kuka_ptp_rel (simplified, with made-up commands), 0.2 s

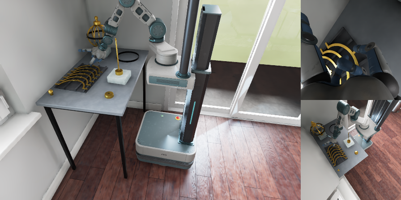R joints 56 -73 39 119 11 -12 -162, 635 -60 804, 60 -2 -80, -80 3 -60, 84, tips 0 -126 136, 22 0 158, 0 -23 99, -22 0 158. Torso joints 568. Base. Camera -45 1116 1457, 14 -77 -62, -98 -20 2

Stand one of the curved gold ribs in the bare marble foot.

PTP_REL {A1 -0.30, A2 0.36, A3 2.84, A4 -0.52, A5 0.07, A6 -2.30, A7 0.42}
GRIP(83.8)
